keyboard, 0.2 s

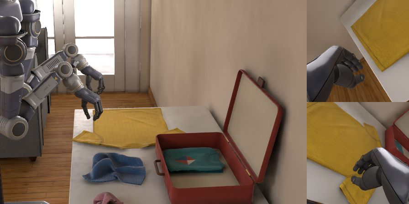R -247 782 1903, 0 100 0, 100 0 4, 11, tips 15 34 125, 21 60 125, 4 60 126, -12 61 122, -28 62 109. L -267 783 2197, -1 100 0, -100 -1 -2, 11, tips 15 -34 124, 21 -59 126, 4 -60 125, -13 -60 122, -28 -62 109. Base. Camera 858, 1 35 94, 100 -2 0

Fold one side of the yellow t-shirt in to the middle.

R> d33 r3 q2 z4 thumb 0 -1 0 index 0 2 0 middle 0 2 0 ring 0 1 0 little 0 3 0 L> d23 r2 s2 q1 z4 thumb 0 1 0 index 0 -2 0 middle 0 -1 0 little 0 -2 0
